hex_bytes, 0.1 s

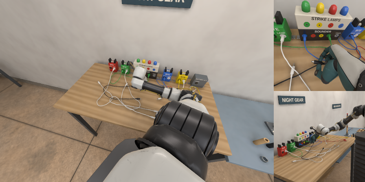R 8 569 583, -39 91 15, 68 17 72, 2, tips 18 35 105, 19 58 108, 7 45 62, -10 43 56, -22 42 51. Base. Head -51 49. Camera 627, 1 76 65, 100 -1 0

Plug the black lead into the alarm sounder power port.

7D58647DB7B781E8B7FFF800800800800800800800800800800800800800800800800800800800800
